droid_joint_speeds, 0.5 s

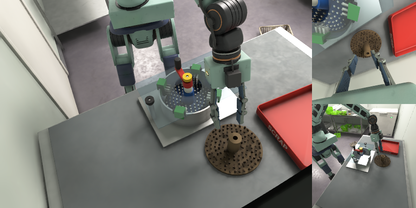R joints -20 43 4 78 -14 41 28, 664 230 989, 32 2 -95, -6 100 0, 52. Torso joints 393. Base. Camera 1020 76 1578, -60 -5 -80, 11 98 -14

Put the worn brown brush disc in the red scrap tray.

[0.21, 0.14, 0.24, -0.09, -0.02, -0.16, -0.56, 0.62, 0.000, 0.000, 0.000, 0.000]
